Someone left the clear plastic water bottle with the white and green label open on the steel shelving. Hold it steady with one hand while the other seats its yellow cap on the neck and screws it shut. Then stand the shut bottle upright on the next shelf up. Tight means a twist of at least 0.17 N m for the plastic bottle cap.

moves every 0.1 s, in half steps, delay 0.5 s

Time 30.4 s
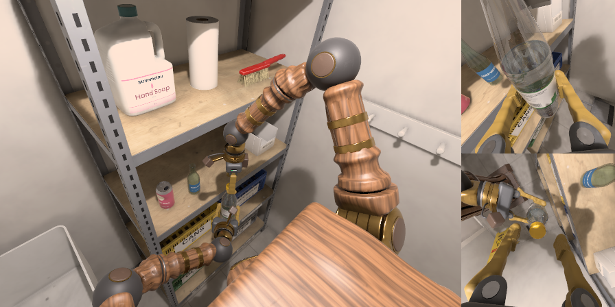C542 R507650381499600502497498600062e553536351 L507690382513534593599500487055e451635287

R574514580542500511500 L482418485500498500500
R576516584542500511508 L480396481500496500500
R575516582542500511500 L475382479501494502500
R571514580541500512504 L474374478503494501500
R564512570537500509500 L473372476503494501500
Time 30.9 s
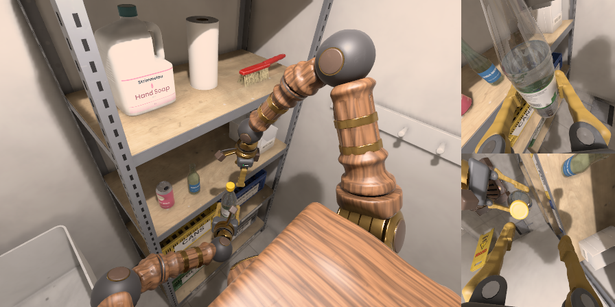C542 R517650394493597523498477597088e552532345 L506686382513534593599500487055e449632287

R558510560532500508500 L471370477502494499500
R547510547526500506500 L474370478500494500500
R538508536518500504500 L474370478500494500500
R525504521511500503500 L474368478501494502500e472400474
L471368477503494501500e472402465
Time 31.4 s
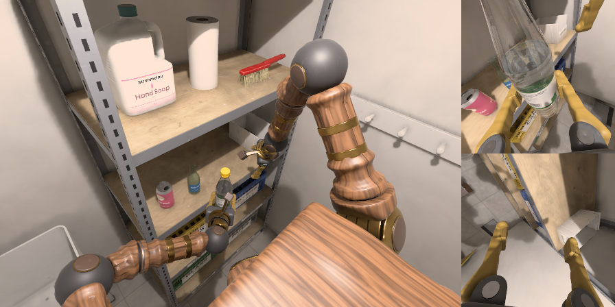C542 R533653412485585551501449586100e541538346 L500661378509534593600500490055e438615286

L473368476502494499500e475400459
R503498496502500499500 L471370477502494499500
R503498496 L473368476500494500500
L474368478501494502500
L474372478501494502500
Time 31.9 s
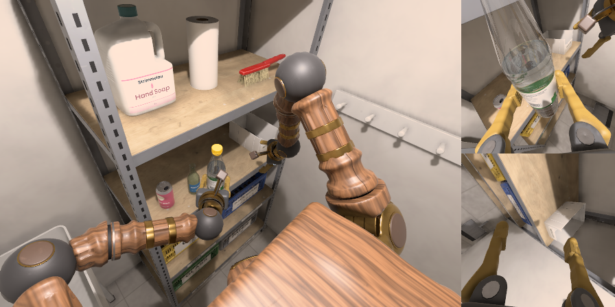C542 R539655420482577561503438579100e538544352 L493633373505535594600501495055e432592281

L475380479502494499500
L479394482502494499500
L480408488502494499500
L481420494
L481430503500496500500
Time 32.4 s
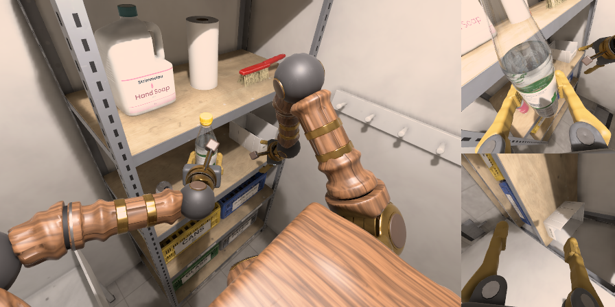C542 R539655420482577562503438578100e538545352 L485603368500535594600501500055e430569270

L480438513500494500500
L479446523
L476456536500496500500
L473466547500496500500
L473476558503494501500
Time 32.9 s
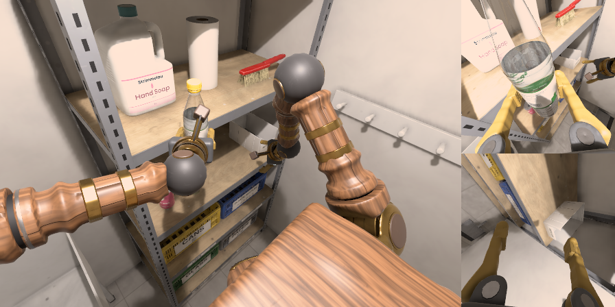C542 R539655420482577562503438578100e538545352 L480584367497534594600501503055e431557261

L471486568503494501500
L468496584500492500500
L466504596500492500500
L467512598
L471516589501494502500
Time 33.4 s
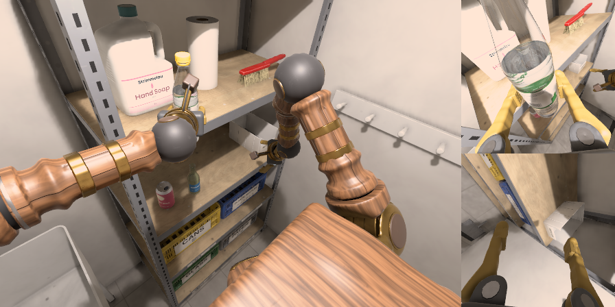C542 R539655420482577562503438578100e538545352 L473576378493534594600500507055e434554262

L477520570
L485524552
L492528532
L496528518500500500500
L501526506
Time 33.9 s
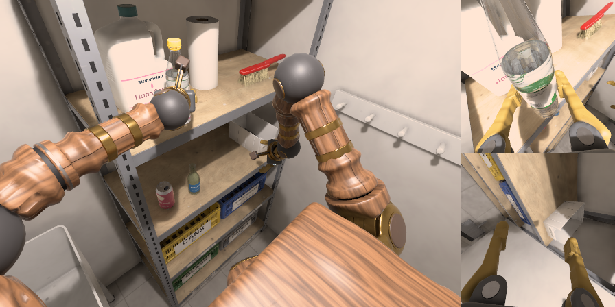C542 R539655420482577562503438578100e538545352 L466577398489535593599501512055e441558275

L502520499
L504516495
L506512494
L506508494
L505504493
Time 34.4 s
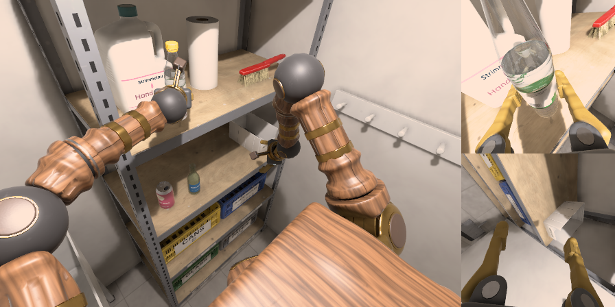C542 R539655420482577562503438578100e538545352 L462583407488535593599501513055e444563282

hold
hold
L505502493497500499519
L506500490497500499537
L508496473500500500500
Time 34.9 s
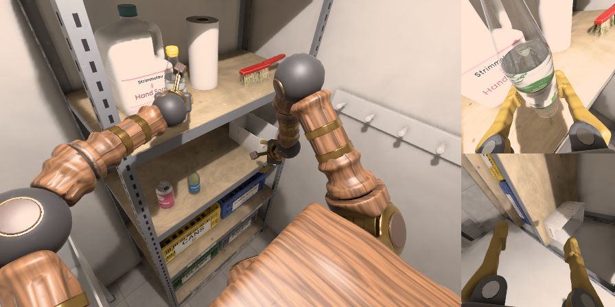C542 R539655420482577562503438578100e538545352 L462585407488534593599501513055e444565282

L508494452500500500531
L511490424497500499500
L512488402490500499500
L516480388483500498500
L518478387477500496500
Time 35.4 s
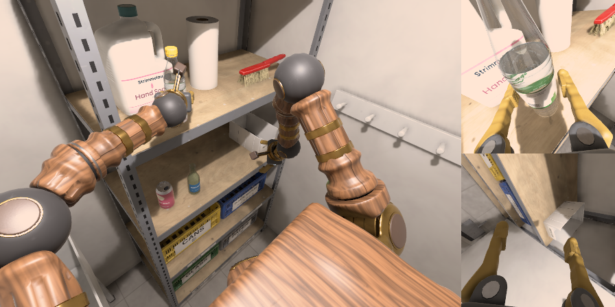C542 R539655420482577562503438578100e538545352 L463584405488534593599501513098e444564281

L518476396476500497500
L516478409477500496500
L512480427480500497500
L510484444486500499500
L509490466
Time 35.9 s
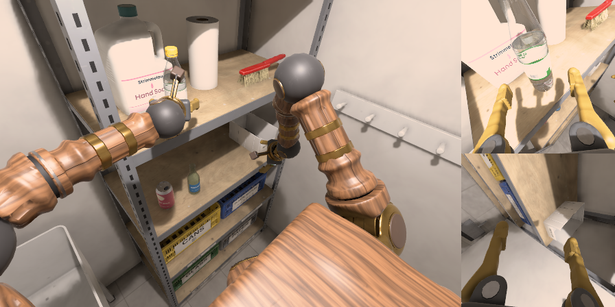C542 R539655420482577562503438578100e538545352 L465581384488543590599500513100e436556268

hold
L505498493497500499500
L504500498
hold
hold
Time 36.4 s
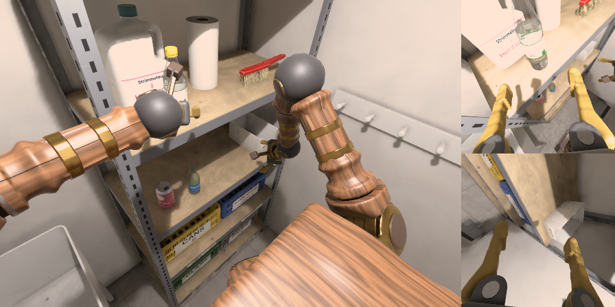C542 R539655420482577562503438578100e538545352 L467577371489552584599501513100e435549258

hold
hold
hold
hold
L504498495
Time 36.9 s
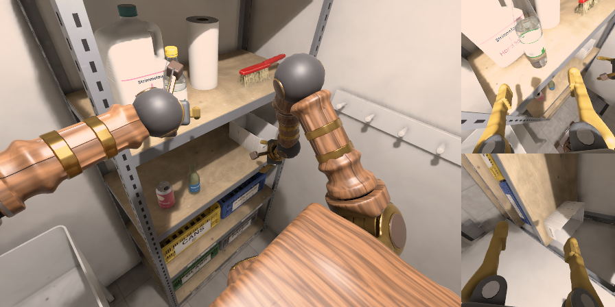C542 R539655420482577562503438578100e538545352 L467577371489553584599500513100e435549258

hold
hold
hold
hold
hold
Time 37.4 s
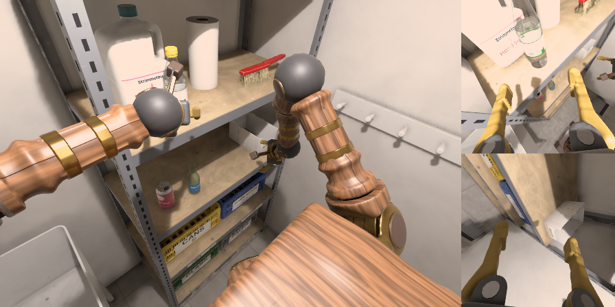C542 R539655420482577562503438578100e538545352 L467577371489553584599500513100e435549258

hold
hold
hold
hold
hold
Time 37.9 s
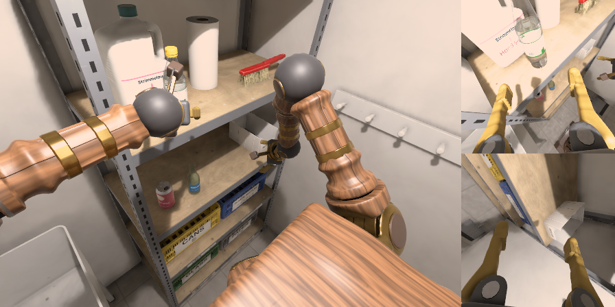C542 R539655420482577562503438578100e538545352 L467577371489553584599500513100e435549258

done
